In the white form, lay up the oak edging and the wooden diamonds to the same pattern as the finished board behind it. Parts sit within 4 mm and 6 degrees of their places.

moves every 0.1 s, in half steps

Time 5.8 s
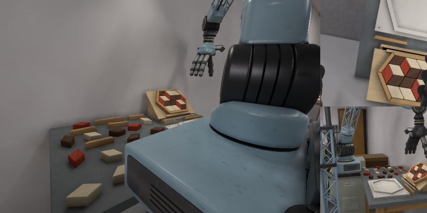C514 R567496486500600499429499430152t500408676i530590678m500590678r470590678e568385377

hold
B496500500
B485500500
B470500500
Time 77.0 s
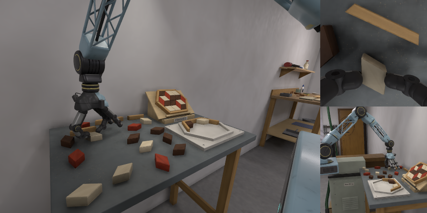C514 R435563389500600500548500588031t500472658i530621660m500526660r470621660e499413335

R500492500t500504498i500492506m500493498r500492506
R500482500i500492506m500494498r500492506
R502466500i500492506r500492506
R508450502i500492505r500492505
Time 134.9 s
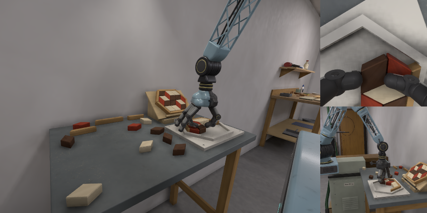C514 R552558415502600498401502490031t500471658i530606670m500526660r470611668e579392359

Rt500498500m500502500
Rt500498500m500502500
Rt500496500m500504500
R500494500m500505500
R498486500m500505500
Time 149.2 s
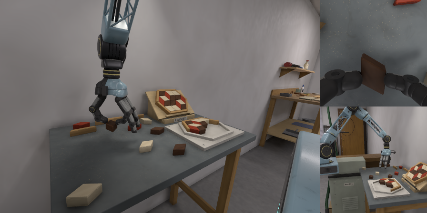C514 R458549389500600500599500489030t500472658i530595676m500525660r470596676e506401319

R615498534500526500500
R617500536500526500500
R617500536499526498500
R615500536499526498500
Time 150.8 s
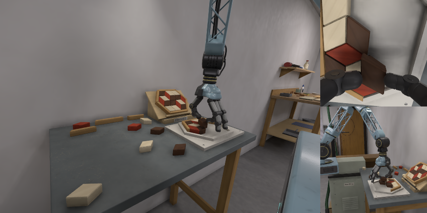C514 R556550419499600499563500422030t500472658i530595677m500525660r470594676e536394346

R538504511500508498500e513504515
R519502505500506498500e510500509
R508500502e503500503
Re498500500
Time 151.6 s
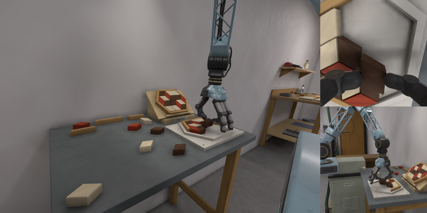C514 R562551421500600500559500419030t500472658i530595677m500525660r470594676e538395349

R501518504i500504498m500495498r500504499
R500524502i500505497r500505498
R500524500i500506497m500496498r500505497
R498520500i500505497r500505497
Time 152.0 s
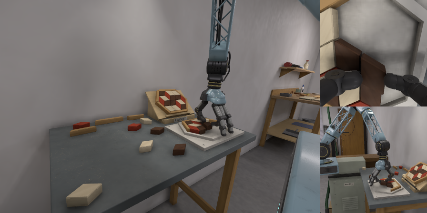C514 R562556421500600499559499419030t500471658i530600674m500525660r470600674e537397352

R496514501i500505497r500505497
R495508503i500504498r500504498
Ri500503498r500503498
hold
Rt500502499i500502499r500502499
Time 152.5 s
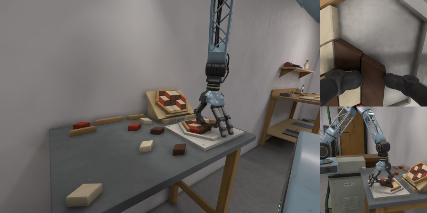C514 R561558422500600500559500419030t500471658i530606670m500525660r470605670e537398354

Rr500502499
Rm500497499
Rt500501500i500499500m500499500r500499500
Rt500499500i500498501m500501500
hold
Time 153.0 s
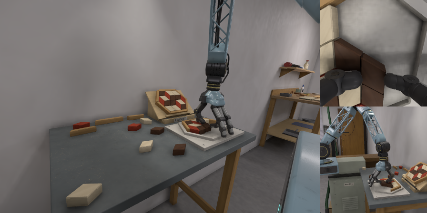C514 R561558422500600500559500419031t500471658i530605671m500525660r470605670e537398354

Rt500498500m500502500
Rt500496500i500508495m500504500r500508496
R500498500i500513491m500505500r500513492
R500492500i500514490r500514490
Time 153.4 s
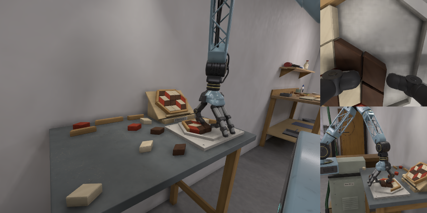C514 R561557422500600499559500419038t500468658i530614665m500530660r470615665e537398353

R498486500i500511492m500502500r500510492
R486476497500498500500i500508494r500507494
R468470494498496500500
R440476492500492500500r500503498
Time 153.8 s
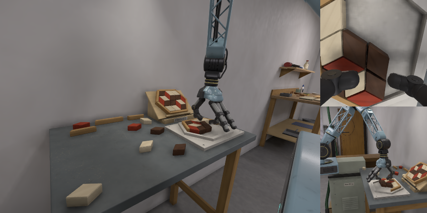C514 R556552421500600499561499421040t500467658i530624657m500531660r470623658e536396349

R418488489500486500500
R398494486500482500500
R388498486500480500500
R383500482500480500500
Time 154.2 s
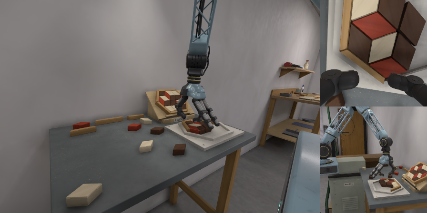C514 R534551418501600499571499430040t500467658i530624657m500531660r470625657e529395342

R383502482500480500500
R384504485501480502500
R388508486501482502500
R409512486500484500500
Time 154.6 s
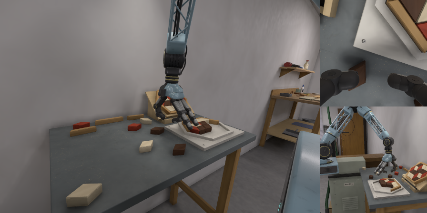C514 R509552414501600500580500440041t500467658i530624657m500531660r470625657e519398336

R429514489500488500500
R452512495500492502500i500500499
R474508496500494502500
R488504497i500501499
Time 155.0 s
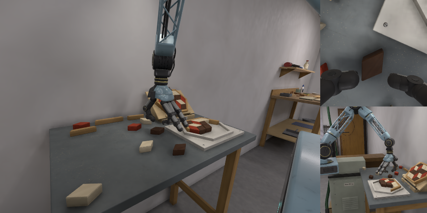C514 R500555413501600500584499445041t500467658i530624657m500531660r470625657e514401335

R496500499
hold
hold
R503514503
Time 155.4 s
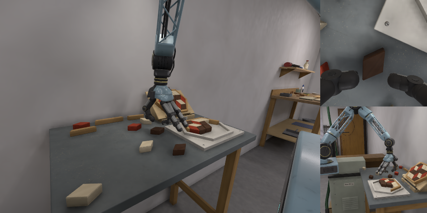C514 R500555413500600500584500445041t500467658i530625657m500531660r470625657e514401335

R503528505500502500500
R501534504
R502530500
R502520499
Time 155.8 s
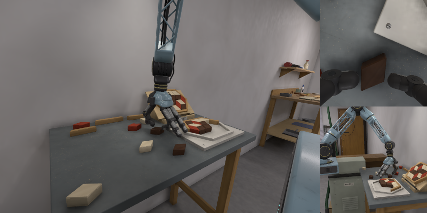C514 R500561414500600500583499445041t500467658i530625657m500531660r470625657e512404339

R500512500
R500506500
hold
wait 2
Rt500504500m500496500
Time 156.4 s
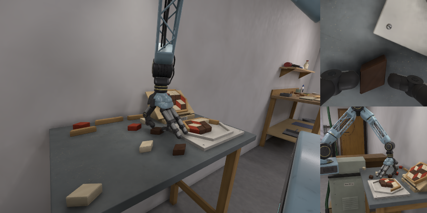C514 R501563414500600500583500445041t500467658i530625657m500531660r470625657e511405340

Rt500508500m500493500
Rt500511500m500490500
Rt500500499m500499499
Rt500501498i500496504m500496497r500498502
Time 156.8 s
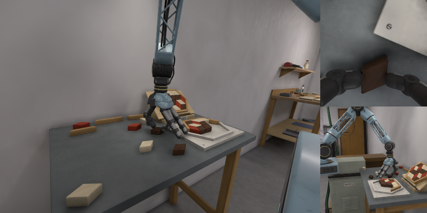C514 R501563414500600500583500445030t500472659i530625657m500526661r470625657e511405340

Rt500502497i500493506m500494496r500493506
R500496500i500493506m500495498r500491508
R500488500t500504498i500492506m500494498r500491507
R500476500i500492506r500492506
